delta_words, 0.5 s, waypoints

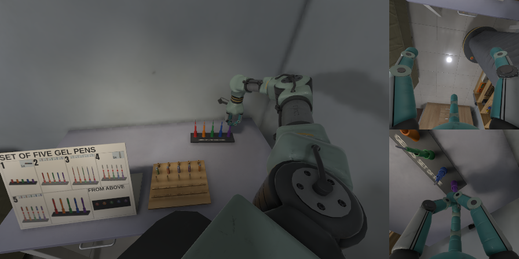R 210 557 663, 0 100 -1, 92 0 39, 0, tips 0 -2 144, 7 -12 143, -2 7 146. L -427 299 -36, 0 100 0, 71 0 70, 142, tips 0 82 147, 71 -41 147, -71 -41 147. Base. Head -45 42. Camera 668, 0 67 74, 100 0 0

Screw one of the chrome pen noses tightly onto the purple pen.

R left 1 up 1 away 3 tipaway 0 open 21t500483503i511516504m488506501 L away 1 B500500500
